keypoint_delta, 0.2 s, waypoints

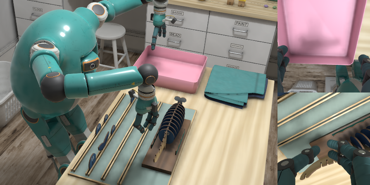R 59 912 1105, 2 100 5, 67 -5 74, 13, tips 0 -15 146, 12 14 146, -12 15 147. L 127 873 1727, 1 100 0, -34 0 -94, 126, tips 0 75 145, 12 -74 147, -12 -74 147. Base. Camera 1062, 2 57 82, 100 -4 0

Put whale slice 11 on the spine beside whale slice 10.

R462505485493500505504500493t500500500i500499500m500500500 L500500500 B500500500
